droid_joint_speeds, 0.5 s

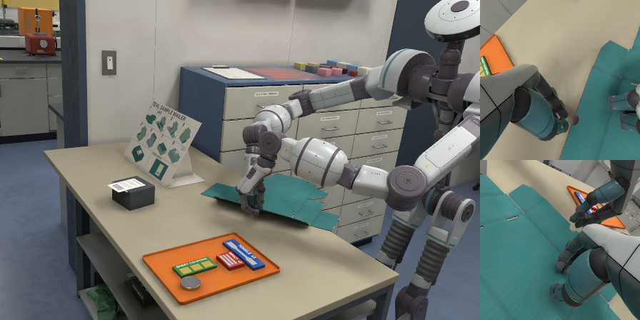R joints 46 61 -50 100 82 -50 -31, 621 -311 23, 0 -1 -100, 57 82 -1, 27, tips 22 35 153, 30 82 154, 6 83 154. L joints 67 3 -62 74 37 -91 51, 704 -174 58, -37 3 -93, -92 9 37, 0, tips 22 -45 153, 30 -64 154, 6 -66 155. Torso joints 548. Base. Camera 1571 1039 759, -51 -79 -33, -85 51 9

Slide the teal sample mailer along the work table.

[0.07, 0.07, 0.06, 0.08, 0.06, -0.11, 0.05, 0.75, 0.000, -0.003, 0.001, 0.000, 0.000, 0.000, 0.000, 0.000, 0.000, 0.00, 0.00, 0.00, 0.00, 0.00, 0.00, 0.00, 1.00, 0.002, -0.031, -0.010, -0.001, 0.020, -0.009, 0.000, 0.010, -0.006, 0.000, 0.000, 0.000, 0.000]
